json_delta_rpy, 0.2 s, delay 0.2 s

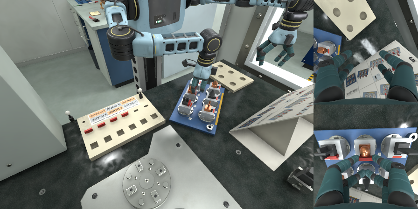R 476 -72 94, -1 0 -100, -50 86 1, 25, tips 19 -21 130, 19 21 131, -19 4 126, -19 -6 126. L 600 201 200, 0 0 -100, 66 75 0, 60, tips 19 38 131, 19 -38 131, -19 -38 131, -19 38 131. Base. Camera 819 -531 548, -59 39 -71, 57 82 -2

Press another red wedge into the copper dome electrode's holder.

{"right": {"position": {"x": 1.3, "y": 0.0, "z": -8.4}, "grip": 0.10}, "left": {"grip": 0.53}}
